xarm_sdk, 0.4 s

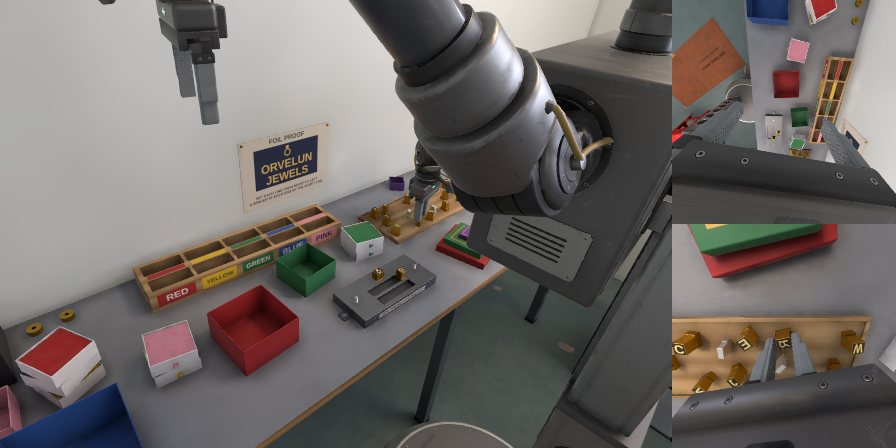R 481 -283 42, 0 0 -100, -14 99 0, 22. L 447 402 527, 0 0 -100, 96 -27 0, 110. Base. Camera -70 665 703, 57 -60 -55, -70 -71 4
right.set_servo_cartesian([481.5, -283.0, 41.9, -179.8, 0.1, -171.9])
right.set_gripper_position(170)
left.set_servo_cartesian([446.7, 401.8, 526.6, 179.9, 0.1, 74.3])
left.set_gripper_position(850)
base.move(0.0, 0.0, 0.0)

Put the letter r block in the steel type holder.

right.set_servo_cartesian([481.6, -283.0, 37.7, -180.0, 0.1, -172.1])
right.set_gripper_position(0)
left.set_servo_cartesian([446.7, 402.1, 526.6, 179.9, 0.1, 74.3])
base.move(-0.1, 0.0, 0.0)
